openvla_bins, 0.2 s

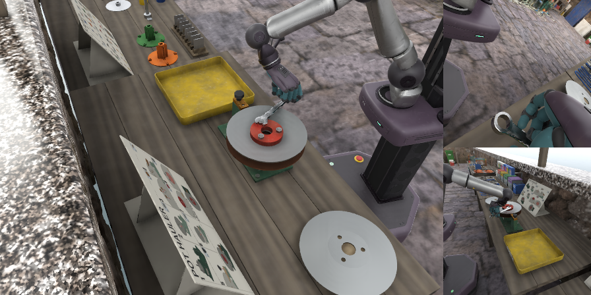R 214 -157 1206, 2 70 72, 81 41 -42, 13, tips 17 26 107, 18 65 107, 6 44 74, -10 40 66, -21 39 60. Base. Camera 1674, 1 -68 -73

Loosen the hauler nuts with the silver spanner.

126 127 129 128 126 126 40 128 128 128 128 129 128 128 128 128 128 128 128 128 128 128 128 128 128
